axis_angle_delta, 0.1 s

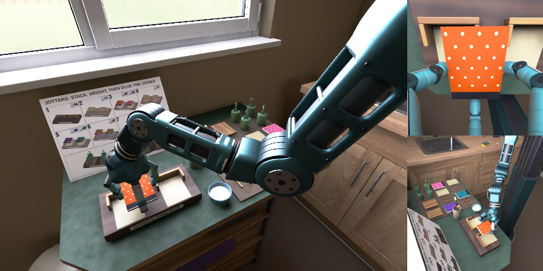R 265 400 107, 0 -1 -100, -17 -99 1, 80, tips 0 -51 152, 45 26 153, -36 21 152. Base. Camera -103 266 551, 80 -10 -59, -14 -99 -2

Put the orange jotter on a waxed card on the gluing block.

position: -0.7 2.9 -0.7; rotation: 0.99 -0.10 0.03 0.5; gripper: 6.5; thumb: 0.0 0.5 0.0; index: -0.6 -0.3 -0.1; middle: -0.2 0.1 0.1
base: 0.0 0.0 0.0
